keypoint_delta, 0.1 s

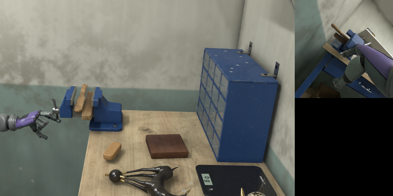R -353 718 1388, 82 57 4, 57 -82 2, 81, tips 15 -2 122, 20 89 123, 6 97 123, -9 32 79, -18 32 71. Camera 1554, 2 37 93, 100 -6 0

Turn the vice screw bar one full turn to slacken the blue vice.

R498472530497505499503498501t500500500i504501500m500500500r500500500l501500500
